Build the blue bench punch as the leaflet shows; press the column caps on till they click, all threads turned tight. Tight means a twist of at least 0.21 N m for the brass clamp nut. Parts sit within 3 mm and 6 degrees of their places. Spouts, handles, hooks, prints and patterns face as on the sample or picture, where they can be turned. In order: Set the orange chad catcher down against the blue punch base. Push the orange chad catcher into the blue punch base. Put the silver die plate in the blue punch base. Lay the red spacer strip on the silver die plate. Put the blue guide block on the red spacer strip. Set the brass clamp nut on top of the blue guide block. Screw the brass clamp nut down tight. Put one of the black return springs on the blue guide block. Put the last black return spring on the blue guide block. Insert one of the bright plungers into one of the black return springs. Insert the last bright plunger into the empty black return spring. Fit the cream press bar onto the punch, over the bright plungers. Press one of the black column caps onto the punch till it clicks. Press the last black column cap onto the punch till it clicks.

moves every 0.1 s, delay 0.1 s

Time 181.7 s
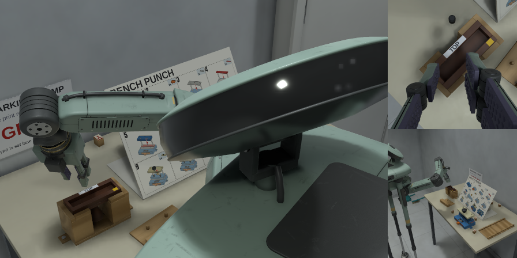C533 R433667462505591542599500488031e517628451

B502506500
hold
R500500500
hold
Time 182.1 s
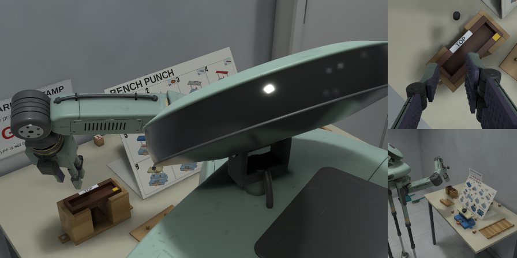C533 R430667461505591542599500488031e515628449

hold
hold
hold
R500495502
R499492506
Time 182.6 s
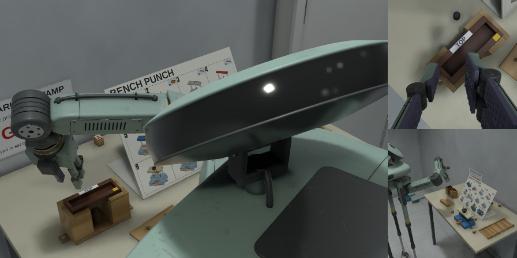C533 R430667461505591542599500488031e515628449

R496499519
R493510534500499500500
R490518544
R490520548500498500500e494512505
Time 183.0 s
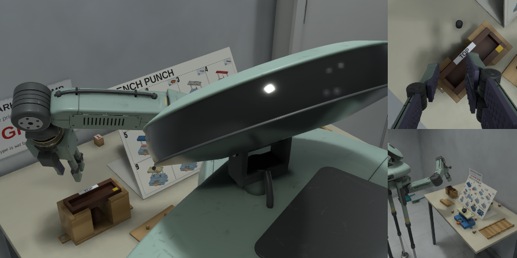C533 R429667468505591542599500489031e514629450

R490520549
R490520550501498500500
R489521551
R489521550501498501500
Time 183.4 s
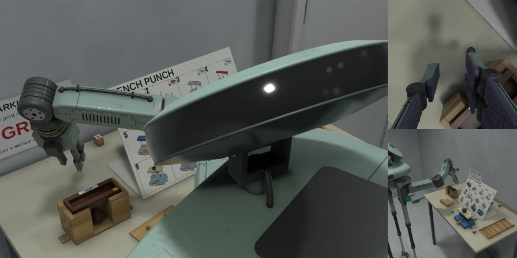C533 R424675488504591541600500490031e510635452

R489520550501498501500e484513504
R490521551e481512503
R490520550501498500500e476514503
R489521550e472515502
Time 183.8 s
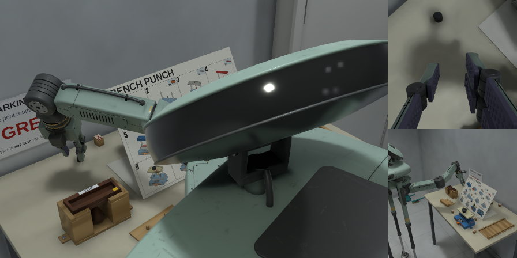C533 R420683509503591541600500492031e503640454

R490519546
R491517541502499501500
R494514528
R496512515501499501500
